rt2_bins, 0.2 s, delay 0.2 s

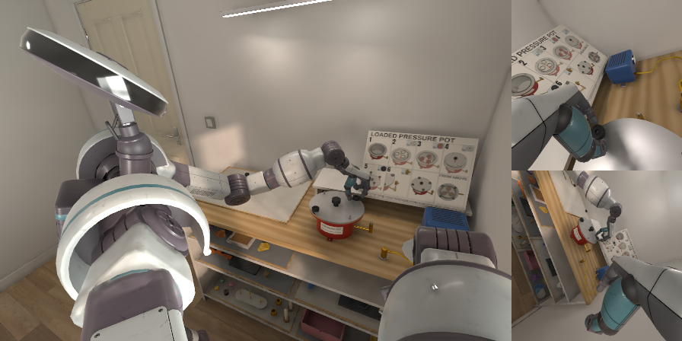R 545 -452 1138, 37 -27 -89, 58 81 -1, 34, tips 21 21 153, 21 96 155, 9 54 93. L 885 44 967, 0 0 -100, -94 33 1, 23, tips 22 -28 153, 22 -88 155, 8 -54 92. Base. Camera 76 -598 1640, 39 79 -46, 87 -49 -10

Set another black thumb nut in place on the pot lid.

0 128 128 128 128 128 128 182 128 128 128 128 128 128 128 128 128 126 135 143 128 128 132 192 128 130 128 128 127 128 128 128 128 128 128 128
